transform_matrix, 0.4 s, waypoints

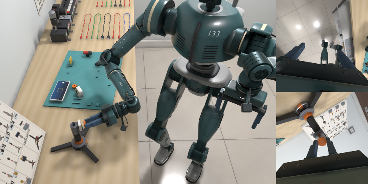R 535 -276 138, 77 -61 -20, 64 69 34, 29. L 387 253 372, 0 0 -100, 0 -100 0, 110. Base. Camera 1003 269 1025, -59 -37 -71, -53 85 0
right matrix: 0.066 0.637 0.768 0.535 0.390 0.693 -0.607 -0.276 -0.919 0.339 -0.202 0.138; gripper: 0.029
left matrix: 1.000 0.001 0.000 0.387 0.001 -1.000 0.000 0.253 0.000 0.000 -1.000 0.372; gripper: 0.110
base: 0.000 0.000 0.000

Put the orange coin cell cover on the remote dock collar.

right matrix: 0.065 0.636 0.769 0.541 0.390 0.693 -0.607 -0.282 -0.919 0.339 -0.203 0.138; gripper: 0.000
